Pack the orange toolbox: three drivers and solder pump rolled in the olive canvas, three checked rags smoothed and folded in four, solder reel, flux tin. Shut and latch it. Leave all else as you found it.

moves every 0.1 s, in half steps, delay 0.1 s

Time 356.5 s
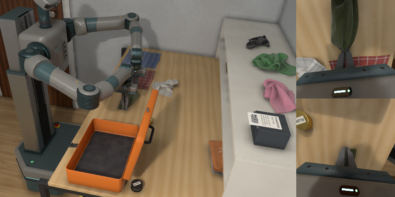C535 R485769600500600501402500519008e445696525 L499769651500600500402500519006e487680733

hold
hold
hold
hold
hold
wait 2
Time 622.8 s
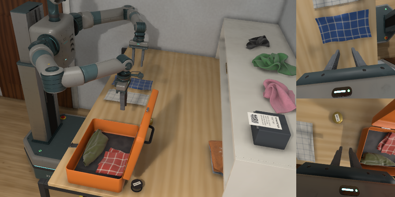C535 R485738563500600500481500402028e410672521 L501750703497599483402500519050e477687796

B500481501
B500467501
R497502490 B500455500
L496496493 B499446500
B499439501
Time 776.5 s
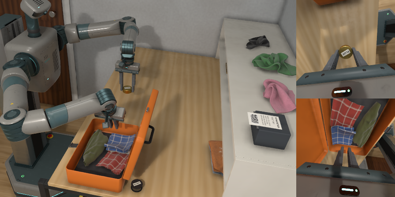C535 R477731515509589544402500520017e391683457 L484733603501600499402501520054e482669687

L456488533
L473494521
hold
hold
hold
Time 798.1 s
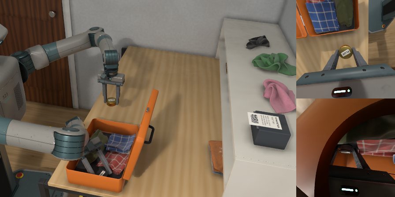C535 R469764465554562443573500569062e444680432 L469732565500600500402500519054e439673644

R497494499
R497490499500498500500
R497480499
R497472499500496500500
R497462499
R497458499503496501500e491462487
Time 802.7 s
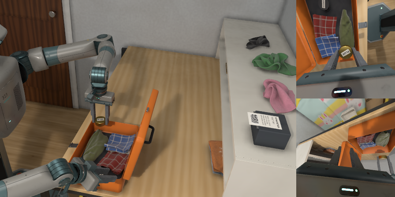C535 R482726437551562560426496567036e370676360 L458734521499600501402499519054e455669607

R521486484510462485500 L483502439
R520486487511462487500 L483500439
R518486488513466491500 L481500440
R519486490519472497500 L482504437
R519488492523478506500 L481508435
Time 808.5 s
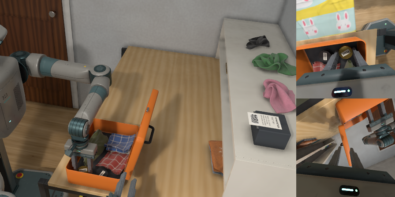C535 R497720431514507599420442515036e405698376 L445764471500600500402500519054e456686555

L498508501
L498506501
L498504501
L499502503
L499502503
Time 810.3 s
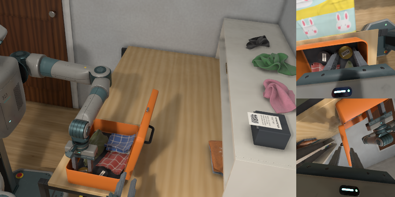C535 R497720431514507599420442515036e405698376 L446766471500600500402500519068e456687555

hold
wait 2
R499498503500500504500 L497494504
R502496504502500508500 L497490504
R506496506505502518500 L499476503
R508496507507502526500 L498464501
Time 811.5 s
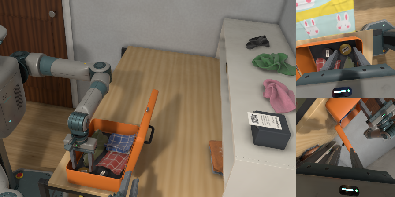C535 R501719432515504599444418512036e408698379 L445754471500600500402500519064e456680555

R515496510510502540500 L497444504500498500500
R513496511508502541500 L498448508499494498500
R513496511508502541500 L495454516500490500500
R513496516508502541500 L494460526500482500500e501470518
R512496518508500541500 L493464533500476500500
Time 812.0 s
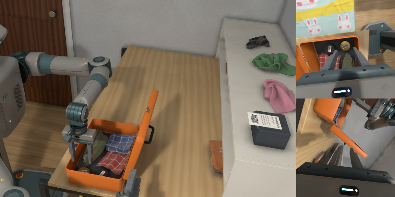C535 R505719435515501599475403505036e412699382 L445743473500600500401500512064e456674557

R512496518508500541500e524496523 L493470538500472500500
R512496518508500541500 L492472540500470500500
R512496518507500539500 L493474542500468500500
R510498519507498539500 L490474541500468500500
R510498519507498539500 L492474540500470500500
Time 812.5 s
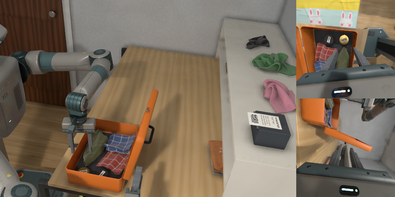C535 R508719438514500599505400499036e416698386 L444737482501600500401501489064e456668565

R509496518506500536500 L492476536500474500500
R508496514504500528500 L493480529501480502500
R503496510503500519500 L494486519501486502500
L497492511
L499496507500496500500
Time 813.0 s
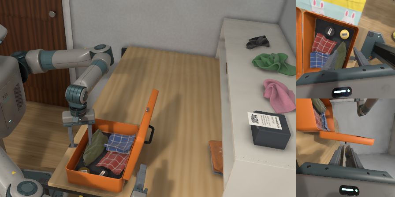C535 R510719440514499599522403496036e418698388 L443734486500600500403500476064e456666570

hold
R497498504
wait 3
R496496505
R497496506
hold
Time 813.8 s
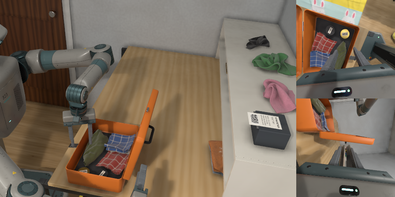C535 R510719440514499599522403496036e418698388 L443734487500600500403500476064e456666570

hold
hold
R497496506 L495500503500496500486
R499496510 L490500507500492500500
R500496516500498500500 L483502514500482500500
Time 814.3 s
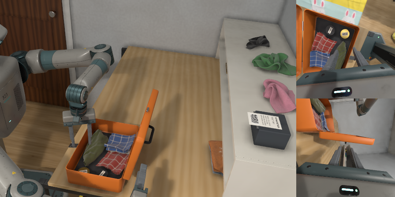C535 R510719441514499599522403496036e418698388 L442734487500600500403500474050e456666570

R501498522500496500500 L475502520500474500500
R500498530 L469504526500466500500
R502498533500496500500 L465504528500462500500
R502496533502496499500 L464506531500460500500
R503496535502494499500 L464506531500460500500
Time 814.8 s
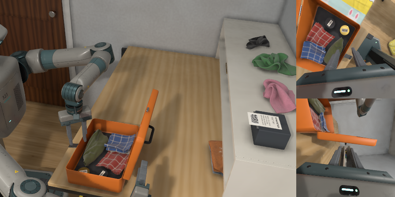C535 R511719447511498599522403496036e421698391 L436735492501600500413501451050e456664574

R503498535 L464506531500460500500e499490519
R503498535500494500500 L462506530498460501500e498490517
R504498532 L462506530500460500500e498488517
R503496535500494500500 L462506530500460500500e499488519
R503496535 L464506531501460502500
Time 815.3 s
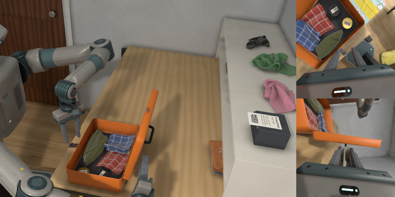C535 R512719453507498600522403496036e424699395 L429737498501600500431501427050e456661577

R503496535503496501500 L464506531501460502500
R503498535503496501500 L464506531501460502500
R503498535502494499500e524506537 L462506530500460500500
R505496534e528502535 L463506529498460501500
R503496535500496500500 L463506529498460501500
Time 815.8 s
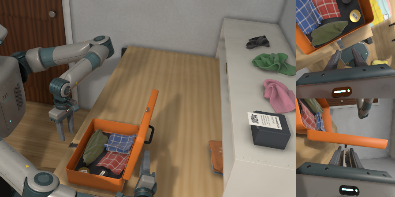C535 R514719461503496600522403496036e428700400 L420739504500600500459500409050e455658580

R502496533500496500500 L466504530500462500500
R500498530500496500500 L469504526500466500500
R501498522502496499500 L475502520500474500500
R500498516 L483502514501482502500
L490500507501490502500
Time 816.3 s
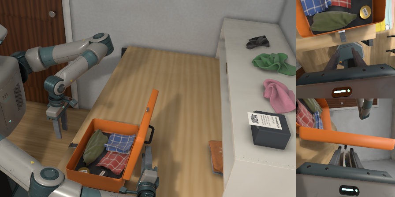C535 R514719466501496600522403496036e431700404 L415740509500600500480500402050e454656582

hold
hold
hold
R497498504 L497500504
R498498508
R499498510
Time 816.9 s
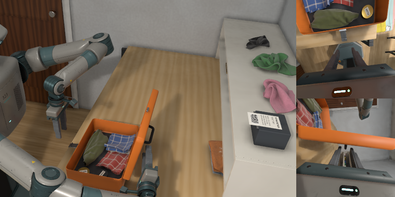C535 R514719467501496600522403496036e431700404 L415740509500600500481500402050e455656582

R499496514
R500496516500498500500
R500496516 L498498501
R500498516
R500498516
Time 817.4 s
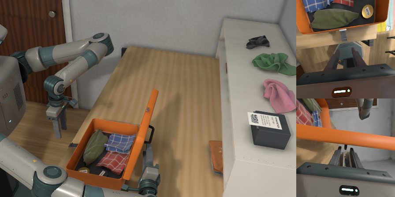C535 R515719469500496600522403496036e432701406 L415740509500600500481500402050e455656582

R498498517
R498496517
R500496516
R500496516500498500500
R501498518
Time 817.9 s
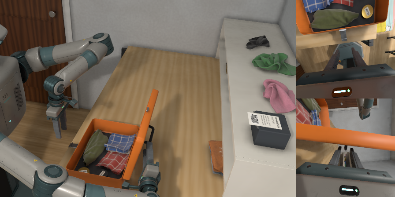C535 R516719472499495600522403496036e433701407 L415740509500600500481500402050e455656582

R501498518
R500498516
R499496514
R498496517
R500496516
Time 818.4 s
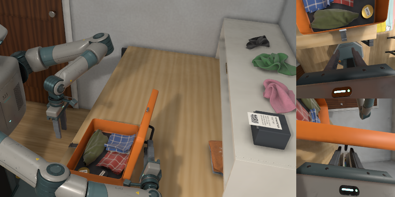C535 R516719476499495600522403496036e434701409 L415740509500600500481500402050e455656582

R500498516500498500500
R500498516
R499498519
R500496516
R500496516
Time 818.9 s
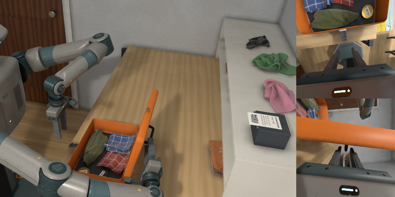C535 R517719478498495600523403496036e435701411 L415740509500600500481500402050e455656582

R499496514
R499498514
hold
hold
hold
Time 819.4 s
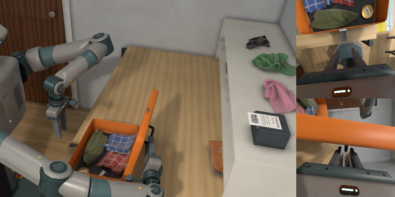C535 R517719480498495600523403496036e435701412 L415740509500600500481500402050e455656581

R496498502500500500494
hold
R496496502500498500494
R496496505
R496496505499500498494
hold
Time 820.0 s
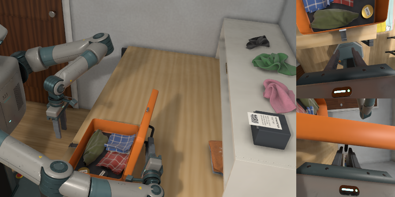C535 R517719480497495600523403496018e436701413 L415740509500600500481500402050e455656581

R496498502500500500494
R496498502500500500500
R496500502500500500496
hold
hold
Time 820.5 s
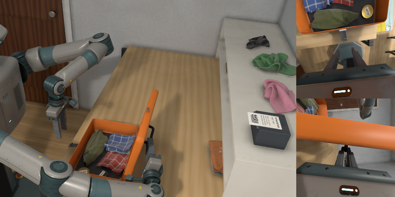C535 R517719480497495600522403495012e436701412 L415740509500600500481500402050e455656581

hold
R492498502498500496500
R486494503496500493500
R476488506495500482500
R465482507492500472500e481470460
R456480510491498466500
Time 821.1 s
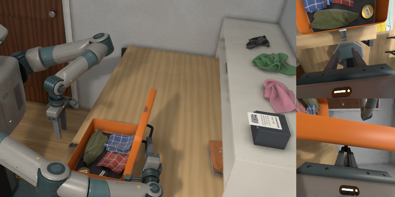C535 R514717481498498600510401498012e433699407 L415740509500600500481500402050e455656581

R451480510491498462500
R448482510490498460500
R447484511490498460500
R445488511490498460500
R445490511490498460500
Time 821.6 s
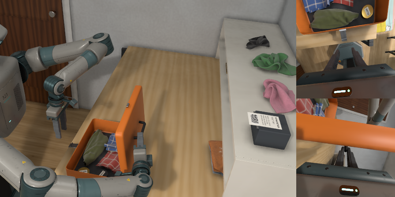C535 R504713483498505600479402504012e425692395 L415740509500600500481500402050e455656582

R445494511490498460500
R445498511490498460500e466486462
R445502511490498460500e468488465
R447504511491498462500
R449506511492498464500
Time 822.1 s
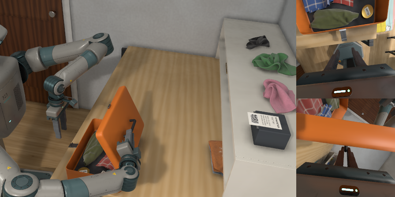C535 R494712485500511599453412509012e416689386 L415740509500600500481500402050e455656582

R455508508491498466500
R464508508493500474500
R473506505495500482500
hold
hold
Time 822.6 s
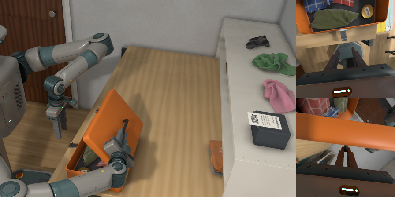C535 R487714486502514599437423512012e411690381 L415740509500600500481500402050e455656582

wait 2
R494500501498500496500
R489502501496500493500
R480506504496502484500
R471512504494502476500
R463516506492502468500
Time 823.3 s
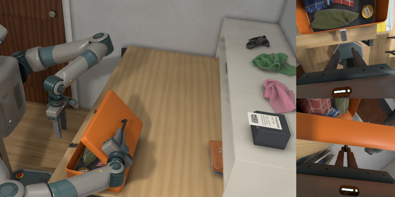C535 R484715487503516599430430514012e409691379 L415740509500600500481500402050e455656582

R458520507491500466500
R458524507492500464500e470506478
R458526507491500462500e471508479
R460528506491500462500
R463530506491500462500
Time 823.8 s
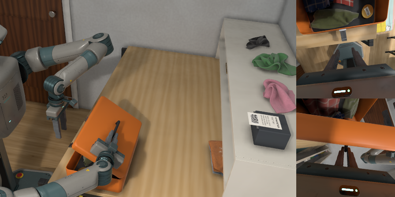C535 R476720489509520598413453517012e402693374 L415740509500600500481500402050e454656582

R464532506491500462500
R466534505492500464500
R469534505493500465500
R472532504494500467500
R480524501496500475500
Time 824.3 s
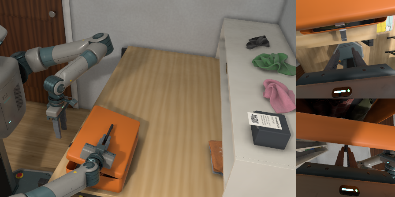C535 R469727490514523596404480519012e396698370 L415740509500600500481500402050e454656582

R487514500496500484500
R493506499
hold
R497498499500502500500
hold
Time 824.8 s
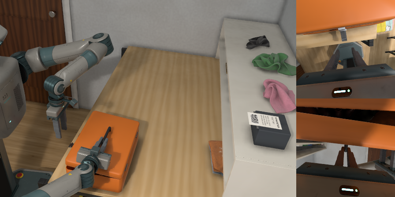C535 R467729490516523596403488519012e394699370 L415740509500600500481500402050e454656582

hold
hold
R496500500499502498500
R493504499499502494500
R493508499499502489500
R493508499499502489500
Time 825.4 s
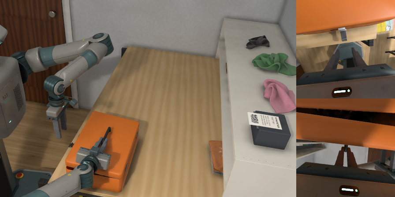C535 R467730490517523596402491519012e393700369 L415740509500600500481500402050e454656582

R493508499499500489500
R492508498499500489500
R492510498497500490500
R492510498497502490500
R492510498497502490500
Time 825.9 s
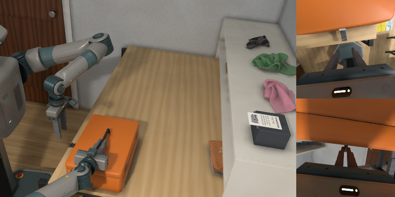C535 R466733491519522596402500520012e392703369 L415740509500600500481500402050e454656582

R498498501501500502500
R497498499500498504500
hold
hold
hold
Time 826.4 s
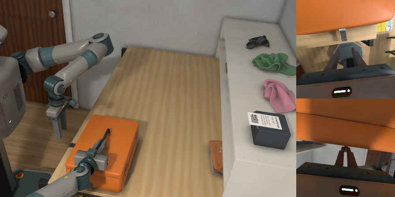C535 R466733491519522596402500519012e392703369 L415740509500600500481500402050e454656582

hold
R496498497 L501502502500500500494
L503508501
L507520501
L513528500
L518538499
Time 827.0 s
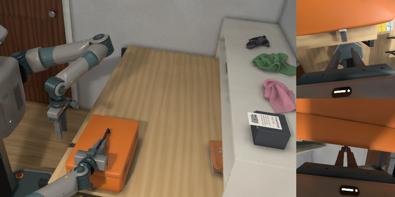C535 R466733491519522596402500519012e392703369 L417744509500600500481500402044e455659582

L520542499
L520544499
L518542499
L513538500
L509534500499500498500
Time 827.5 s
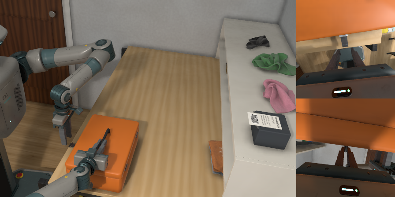C535 R466733491519522596402500519012e392703369 L421753508500600500481500402044e457666582

L504532500
L503530501
L503526501
L501522502
L500516500
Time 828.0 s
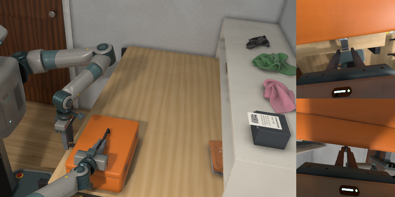C535 R466733491519522596402500519012e392703369 L422759508500600500481500402044e458671582

L500510500
hold
hold
hold
L498498501500500500497
hold
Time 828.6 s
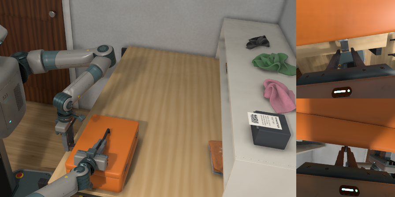C535 R466733491519522596402500519012e392703369 L422760508500600500481500402042e458672581

L498498501500500500497
hold
L498500501500500500497
hold
L496500502500500500497
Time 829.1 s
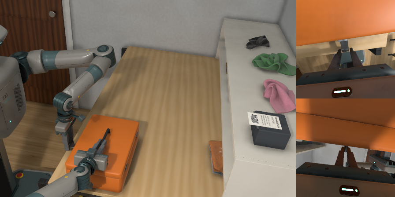C535 R466733491519522596402500519012e392703369 L422760508500600500481500402036e458672581

hold
L498498501500500500497
hold
L498498501499500498497
hold
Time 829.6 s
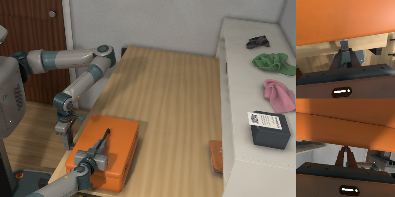C535 R466733491519522596402500519012e392703369 L422760508500600500481500402028e458672581

L499498503500500500497
hold
hold
hold
L497496504
L496492502
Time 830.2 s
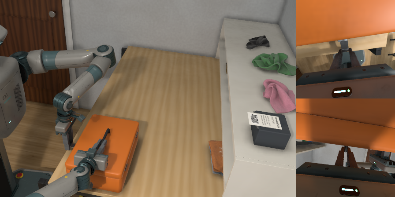C535 R466733491519522596402500519012e392703369 L422760508500600500481500402028e458672581

L496484502499500498500
L496478502
L499472503
L501468502
L505468502
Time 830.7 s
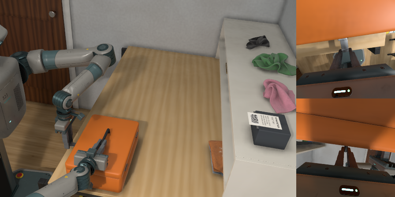C535 R466733491519522596402500519012e392703369 L422756508500600500481500402028e458669582

L507468501
L512468501
L515470499
L518472499
L520476499
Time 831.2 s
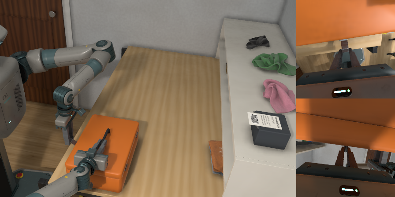C535 R466733491519522596402500519012e392703369 L424750508500600500481500402028e457665584

L521478498
L521482498
L518486499
L512490501
L507494501
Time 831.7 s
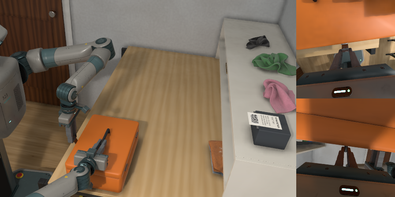C535 R466733491519522596402500520012e392703369 L428747507500600500481500402028e456664585

hold
hold
hold
L501498502499500498505
hold
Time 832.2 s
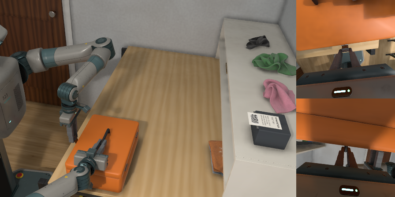C535 R466733491519522596402500519012e392703369 L429746507500600500481500402028e456664585

L504498503
L505496502
L510496501
L512496501
L513494500
L516496500
